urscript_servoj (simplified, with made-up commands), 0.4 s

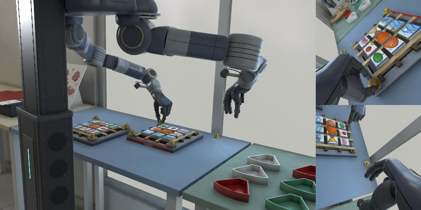R joints 57 83 -99 75 114 -54 -53, 545 -248 174, 0 -1 -100, 50 87 -1, 50, tips 15 14 125, 24 78 125, 7 79 126, -10 40 66, -21 39 60. L joints 32 68 -97 42 122 -66 -93, 557 169 49, -2 -4 -100, 0 100 -4, 5, tips 15 -33 125, 16 -61 126, 7 -45 65, -10 -42 58, -21 -41 52. Torso joints 650. Base. Camera -534 -953 491, 67 71 -23, 73 -68 2
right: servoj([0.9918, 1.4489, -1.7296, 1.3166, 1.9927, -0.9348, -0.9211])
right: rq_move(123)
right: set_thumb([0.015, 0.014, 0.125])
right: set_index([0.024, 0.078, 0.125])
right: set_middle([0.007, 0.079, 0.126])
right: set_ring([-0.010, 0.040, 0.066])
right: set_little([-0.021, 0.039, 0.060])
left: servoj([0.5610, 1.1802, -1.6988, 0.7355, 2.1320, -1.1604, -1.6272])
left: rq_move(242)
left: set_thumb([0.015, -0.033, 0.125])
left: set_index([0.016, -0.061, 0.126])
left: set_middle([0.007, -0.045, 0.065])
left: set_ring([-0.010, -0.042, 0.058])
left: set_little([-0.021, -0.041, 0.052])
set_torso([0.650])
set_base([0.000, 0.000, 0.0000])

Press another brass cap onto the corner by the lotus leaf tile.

right: servoj([0.9851, 1.4473, -1.7291, 1.3068, 1.9941, -0.9373, -0.9235])
right: set_thumb([0.014, 0.014, 0.125])
right: set_index([0.024, 0.079, 0.125])
left: servoj([0.5344, 1.1551, -1.6867, 0.6803, 2.1302, -1.1632, -1.6608])
left: rq_move(255)
left: set_thumb([0.016, -0.041, 0.122])
left: set_index([0.017, -0.053, 0.123])
left: set_middle([0.007, -0.045, 0.066])
left: set_ring([-0.010, -0.043, 0.058])
set_base([0.000, 0.000, -0.0002])
